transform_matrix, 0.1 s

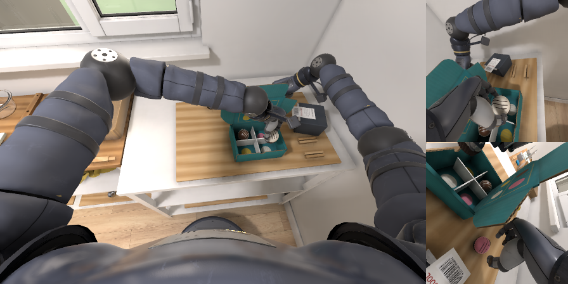R 649 -289 95, 31 -10 -95, -10 98 -14, 28, tips 15 17 124, 15 77 126, 6 43 74, -10 41 66, -21 39 60. L 442 -214 157, -15 -14 -98, -69 72 1, 26, tips 15 -17 124, 15 -72 126, 6 -44 68, -10 -41 61, -22 -40 55. Base. Camera 118 -2 642, 51 0 -86, -1 -100 0
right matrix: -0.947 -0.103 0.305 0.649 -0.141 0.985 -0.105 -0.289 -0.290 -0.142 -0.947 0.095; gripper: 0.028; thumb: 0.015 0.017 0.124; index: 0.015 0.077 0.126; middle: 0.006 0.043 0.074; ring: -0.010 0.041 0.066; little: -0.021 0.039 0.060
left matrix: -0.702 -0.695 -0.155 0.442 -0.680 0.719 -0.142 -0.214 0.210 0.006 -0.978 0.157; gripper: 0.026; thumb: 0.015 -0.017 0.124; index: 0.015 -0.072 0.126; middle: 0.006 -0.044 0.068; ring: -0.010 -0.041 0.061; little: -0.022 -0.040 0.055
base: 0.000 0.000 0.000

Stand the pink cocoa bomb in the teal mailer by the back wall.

right matrix: -0.947 -0.104 0.305 0.649 -0.141 0.985 -0.102 -0.289 -0.290 -0.140 -0.947 0.095; gripper: 0.029; thumb: 0.015 0.016 0.124; index: 0.015 0.076 0.126; little: -0.021 0.039 0.059
left matrix: -0.713 -0.684 -0.156 0.447 -0.668 0.729 -0.147 -0.233 0.214 -0.001 -0.977 0.120; gripper: 0.011; thumb: 0.015 -0.022 0.124; index: 0.015 -0.067 0.125; middle: 0.006 -0.044 0.069; ring: -0.010 -0.042 0.061; little: -0.020 -0.040 0.056
